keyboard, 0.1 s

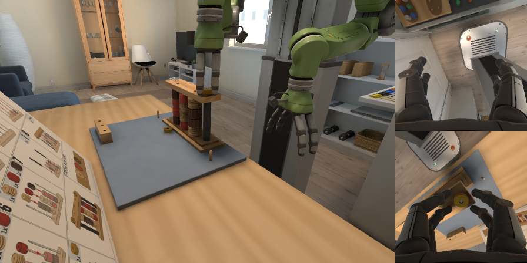R 26 130 547, -1 100 0, -5 0 -100, 37, tips 18 -26 147, 18 28 146, -18 26 147, -18 -27 146. L 274 287 556, 0 100 0, -28 0 96, 126, tips 18 74 147, 18 -74 147, -18 -74 147, -18 74 147. Base. Camera 1095, 0 43 90, 100 0 0

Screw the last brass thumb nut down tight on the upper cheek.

R> a1 r14 q1 z4
